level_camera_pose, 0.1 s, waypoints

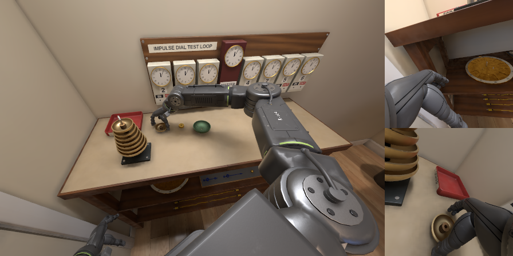R -156 437 462, -4 99 -9, -90 0 43, 77, tips 12 -5 104, 20 84 105, 5 84 106, -8 33 55, -18 33 50. L -273 604 77, 35 90 24, 60 -1 -80, 81, tips 13 10 103, 18 -89 104, 3 -89 105, -11 -90 102, -24 -88 86. Base. Head -33 44. Camera 1310, 0 70 71, 100 0 0
R461609366496599491410500543077t500500500i500500500m500500500r500500500l500500500 L432651269535590524560499420081t500500500i500500500m500500500r500500500l500500500 B500500500 E500500

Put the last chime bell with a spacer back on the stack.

R461611366495599491409500542077t501500500l501500500 E502499
